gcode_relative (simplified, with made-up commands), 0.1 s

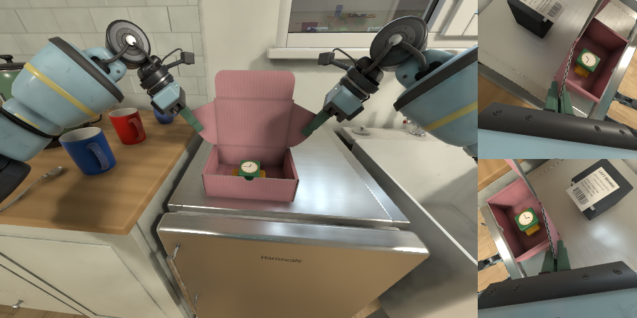R 661 -126 136, 19 49 -85, 94 -34 1, 2. L 659 158 136, 19 -49 -85, -93 -36 0, 2. Base. Camera 248 9 321, 82 8 -57, 10 -100 0

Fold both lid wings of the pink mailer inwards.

T1 G91 G1 X-4.8 Y2.7 Z-0.1 A0.1 B0.1 C-6.4 S0.1
T2 G91 G1 X-4.0 Y-2.6 Z-0.2 A-0.1 B0.1 C5.9 S1.4
